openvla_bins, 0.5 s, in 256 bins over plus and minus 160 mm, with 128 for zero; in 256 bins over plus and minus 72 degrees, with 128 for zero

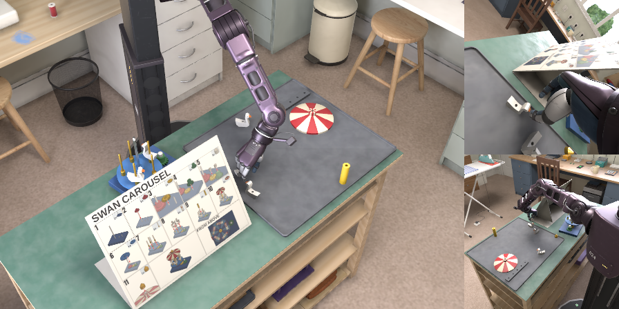R 52 58 1712, -7 63 77, -67 55 -50, 18, tips 12 18 104, 12 61 106, 6 37 62, -9 34 56, -18 33 50. Base. Camera 2197, 0 -68 -74

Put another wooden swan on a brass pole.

128 148 148 128 129 129 32 128 131 128 129 124 128 127 128 128 128 128 128 128 128 128 128 128 128
